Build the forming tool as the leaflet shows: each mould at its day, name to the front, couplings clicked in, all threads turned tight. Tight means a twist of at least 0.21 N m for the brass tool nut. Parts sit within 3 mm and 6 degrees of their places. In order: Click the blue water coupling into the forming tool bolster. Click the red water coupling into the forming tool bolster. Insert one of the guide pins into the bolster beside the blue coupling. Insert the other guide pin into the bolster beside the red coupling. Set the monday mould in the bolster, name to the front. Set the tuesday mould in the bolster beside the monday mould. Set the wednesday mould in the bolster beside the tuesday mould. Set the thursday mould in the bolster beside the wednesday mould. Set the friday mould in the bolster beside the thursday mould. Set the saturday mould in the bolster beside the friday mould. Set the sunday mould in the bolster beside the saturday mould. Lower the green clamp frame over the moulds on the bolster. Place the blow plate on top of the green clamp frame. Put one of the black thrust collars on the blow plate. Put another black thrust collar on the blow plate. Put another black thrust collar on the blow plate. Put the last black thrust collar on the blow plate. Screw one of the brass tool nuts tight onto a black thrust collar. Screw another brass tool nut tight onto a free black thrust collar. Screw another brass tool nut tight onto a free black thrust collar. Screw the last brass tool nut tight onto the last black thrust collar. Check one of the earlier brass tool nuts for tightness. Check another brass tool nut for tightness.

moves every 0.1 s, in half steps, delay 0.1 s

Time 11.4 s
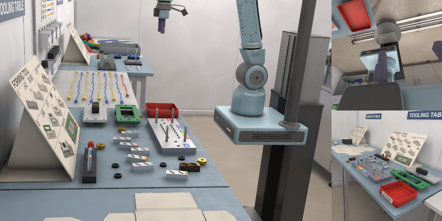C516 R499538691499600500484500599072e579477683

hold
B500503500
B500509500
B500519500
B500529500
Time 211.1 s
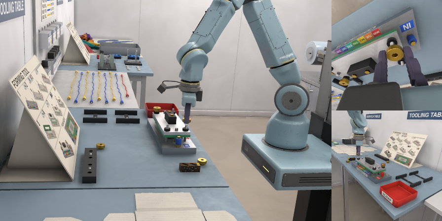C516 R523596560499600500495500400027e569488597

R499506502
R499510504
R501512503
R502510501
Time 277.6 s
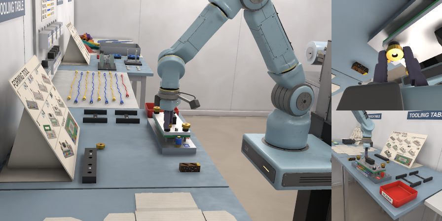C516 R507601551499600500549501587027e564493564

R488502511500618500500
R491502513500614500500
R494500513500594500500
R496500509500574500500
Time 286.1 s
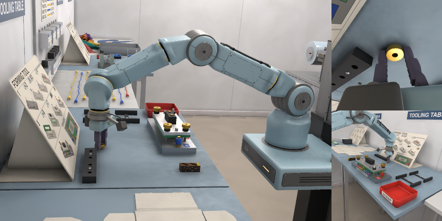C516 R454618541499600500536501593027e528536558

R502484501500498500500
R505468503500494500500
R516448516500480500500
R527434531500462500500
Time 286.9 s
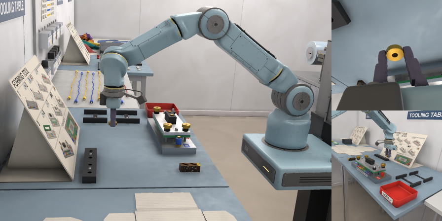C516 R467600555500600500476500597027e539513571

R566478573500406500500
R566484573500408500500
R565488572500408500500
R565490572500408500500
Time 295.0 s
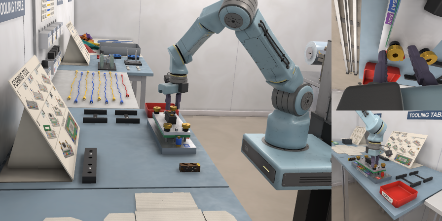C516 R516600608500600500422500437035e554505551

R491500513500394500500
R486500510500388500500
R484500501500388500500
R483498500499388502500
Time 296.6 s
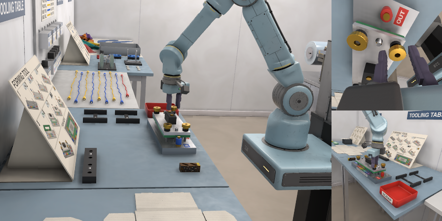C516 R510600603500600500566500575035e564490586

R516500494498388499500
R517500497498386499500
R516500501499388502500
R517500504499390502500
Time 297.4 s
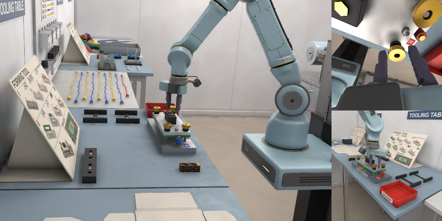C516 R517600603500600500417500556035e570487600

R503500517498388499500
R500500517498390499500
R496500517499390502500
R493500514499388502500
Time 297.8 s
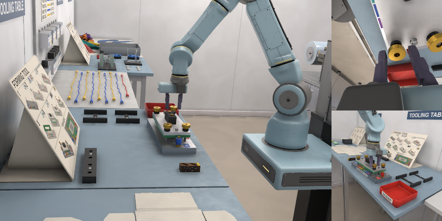C516 R517600607500600500406500467035e572488610

R489500512500386500500
R487500508500390500500
R491500503498418499500
R493500503498462499500
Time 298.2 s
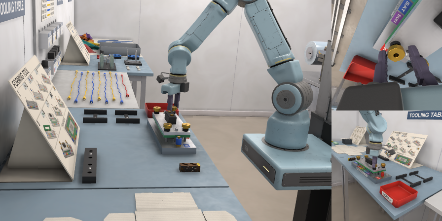C516 R515600609500600500456500410035e572491618

R500500500500492500500
R501500498
R500500500500500500465
hold
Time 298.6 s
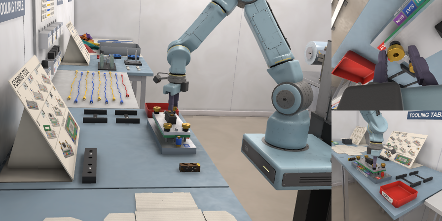C516 R515600609500600500460500408034e572491618

hold
R502500501
hold
hold
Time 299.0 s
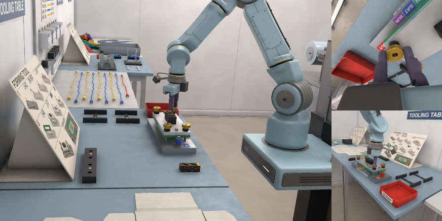C516 R514600609500600500460500408027e572491618

R502500501500502500500
R506500499500530500500
R509500494500576500500
R510500490500604500500
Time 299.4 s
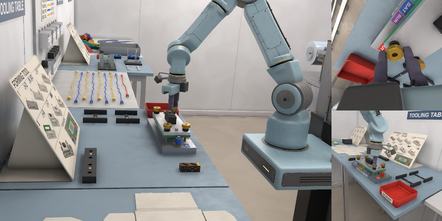C516 R515600608500600500438500422027e572490616

R509500487500614500500
R506500485500616500500
R503500485501614498500
R500502483501614498500
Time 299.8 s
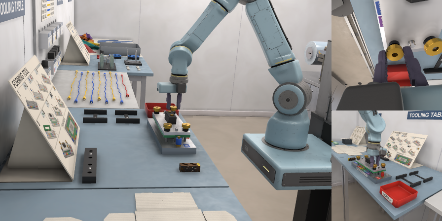C516 R517600606499600500400499494027e571488607

R497502483500614500500
R493502485500614500500
R490502486500616500500
R488502489500616500500
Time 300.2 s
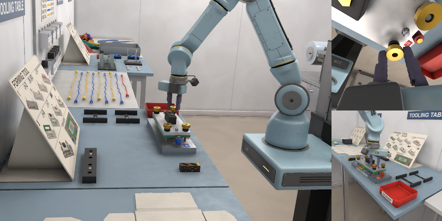C516 R516600604499600500423499563027e570487601

R487502491500612500500
R485502494500614500500
R485502497500616500500
R486502500500614500500
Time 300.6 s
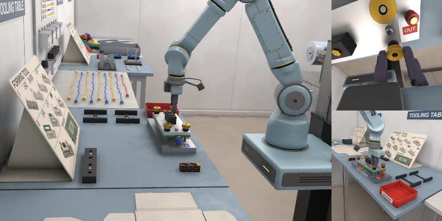C516 R513600602499600500506500600027e567488592

R486502503500614500500
R487502505500616500500
R487502508500616500500
R490502510500614500500
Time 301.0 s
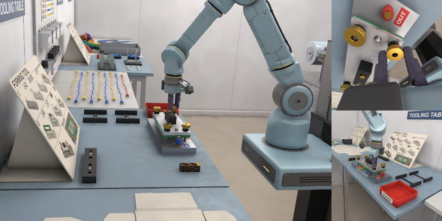C516 R511600603499600500579501561027e564490586

R494502513500614500500
R496502512500614500500
R500502514500614500500
R503502514501616498500
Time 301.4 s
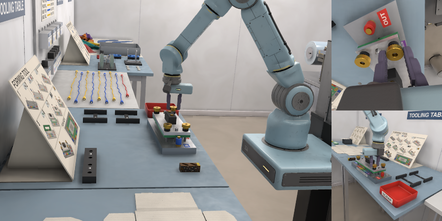C516 R510600606499600500600501492027e562491581

R506502512501616498500
R508502510500614500500
R512502508500612500500
R513502506500614500500
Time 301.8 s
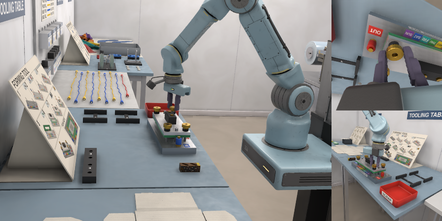C516 R511600609499600500550500414027e559495570

R513502502500612500500
R514502500500614500500
R515502496500612500500
R515502493500614500500
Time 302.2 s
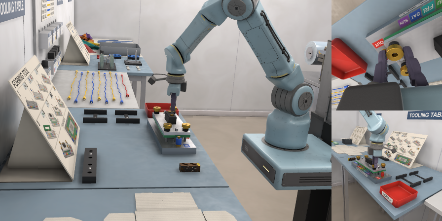C516 R514600609499600500468500405027e556500559

R511502491500612500500
R508500491500584500500
R505500493500538500500
R501500496
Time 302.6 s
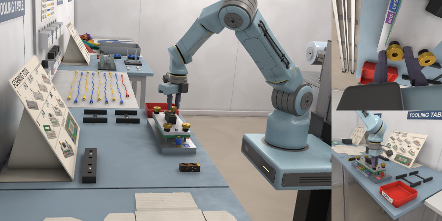C516 R516600608499600500422499438027e554505551

hold
R500500500500500500500
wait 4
R500500500500500500510
R500500500500500500508
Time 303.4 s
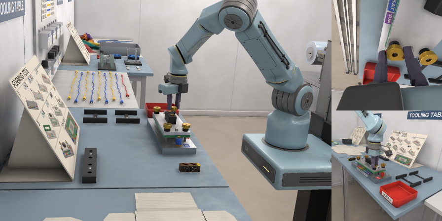C516 R516600608499600500421499439027e554506550

hold
hold
R499500502500478500500
R497502508500434500500
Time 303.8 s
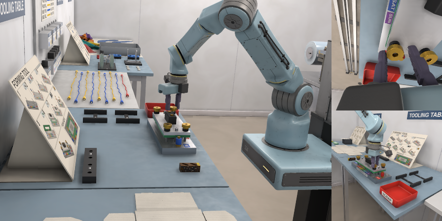C516 R516600608499600500422500438035e554505551

R494500513500400500500
R488500511500388500500
R484500506500386500500
R483500500498386499500
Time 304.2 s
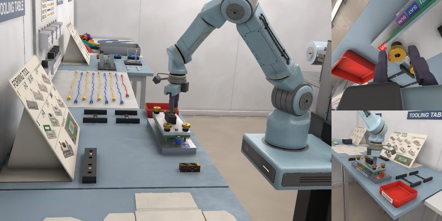C516 R514600610499600500483500401035e556498563

R485498497498388499500
R485500494500388500500
R487500491500388500500
R489500488500386500500
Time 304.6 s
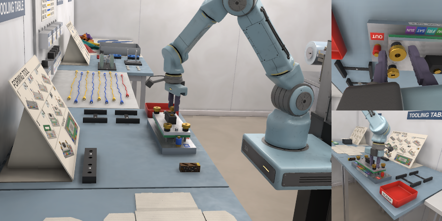C516 R511600609500600500563500422035e558494573

R490500486500388500500
R494500484498388499500
R499500484498388499500
R503500485500388500500
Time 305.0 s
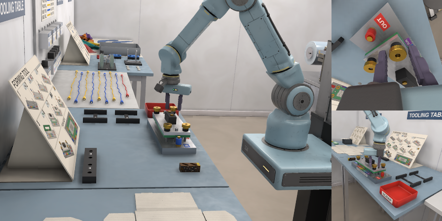C516 R509600606500600500599500486035e560492579

R506500485500390500500
R509500484500388500500
R511500488500388500500
R514500490498388499500
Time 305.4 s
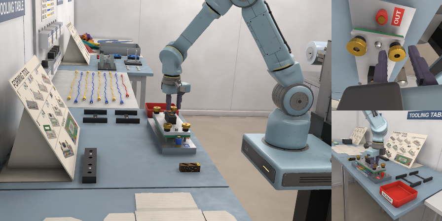C516 R510600603500600500576500565035e563490585

R515500493498388499500
R517500497500390500500
R517500500500390500500
R517500504500388500500
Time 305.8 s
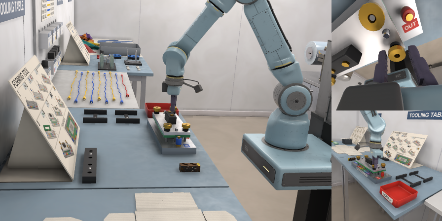C516 R514600602500600500492500600035e567488594

R514500507499388502500
R513500509498386499500
R511500512498386499500
R507500515500388500500
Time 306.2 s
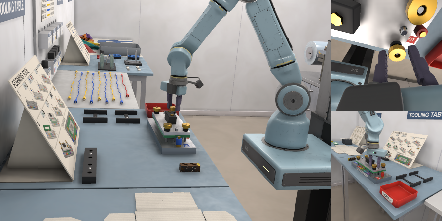C516 R517600603500600500427500568035e569487599

R505498518499388502500
R500500517500388500500
R497500518500388500500
R494500513498386499500
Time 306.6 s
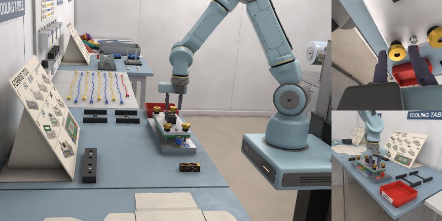C516 R517600607500600501402500480035e571488610

R491500513498388499500
R486500510500388500500
R489500505499410502500
R493500503499452502500
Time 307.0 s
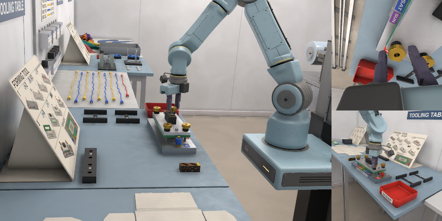C516 R515600609500600501449500414035e572491618

hold
hold
hold
R500500500500500500465
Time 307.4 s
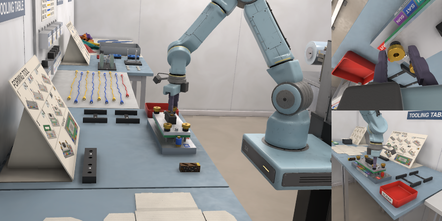C516 R515600609499600500459500409035e572491618

hold
hold
hold
hold
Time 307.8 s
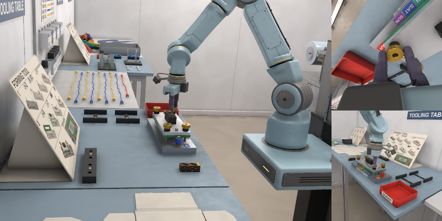C516 R515600609499600500460500409027e571491618

hold
R504500501501522498500
R508500496501566498500
R510500490499600497500
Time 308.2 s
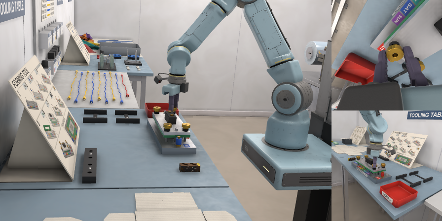C516 R515600609499600500448500414027e571491618

R508500488501612498500
R506500487501612498500
R503500485501614498500
R500500486501612498500
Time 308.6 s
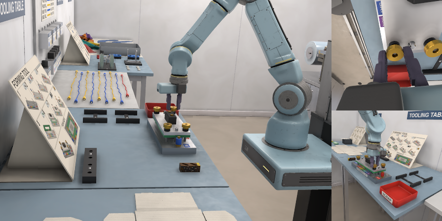C516 R517600607499600500402499480027e571489610

R497500486501614498500
R495500487501612498500
R492500487501612498500
R491500489500610500500
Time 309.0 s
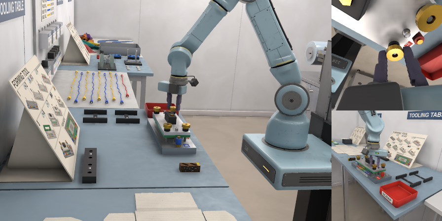C516 R516600604500600500427500568027e569488600

R487500491500614500500
R486500493500614500500
R485500497500612500500
R486500500500614500500
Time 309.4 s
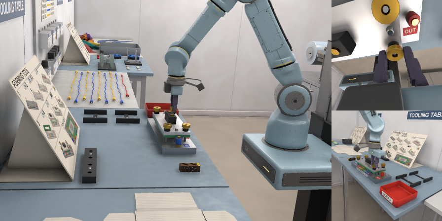C516 R513600602500600500503500600027e567488593

R486500503500612500500
R487502505501614498500
R489502509501614498500
R490500510500612500500
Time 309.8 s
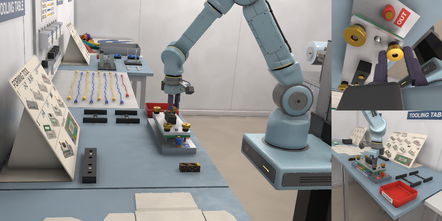C516 R511600603500600500577500564027e564490586

R494502513501612498500
R496502512501612498500
R499500512501610498500
R503500514501614498500
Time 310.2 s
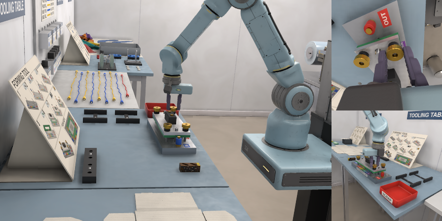C516 R510600606499600499600501495027e562491581

R506500512501612498500
R508500510501612498500
R512500508501612498500
R513500506501612498500
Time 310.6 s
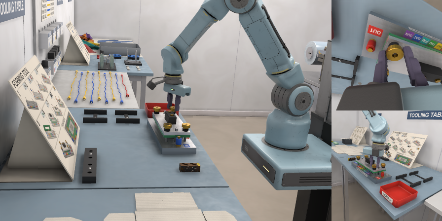C516 R511600608499600500554500416027e559495571

R513500502501614498500
R514500500501612498500
R514500497501610498500
R513500495500612500500
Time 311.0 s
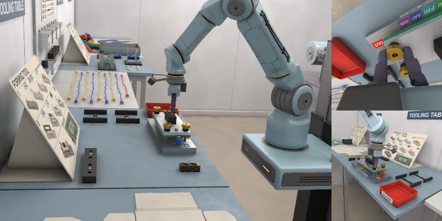C516 R514601609500600500472500404027e556500560

R511500491500612500500
R508500491501590498500
R505500493501548498500
hold
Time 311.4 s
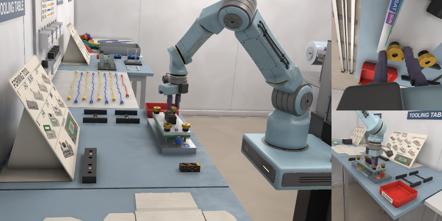C516 R516601608500600500421500439027e553506550

hold
R500500500500500500500
hold
hold
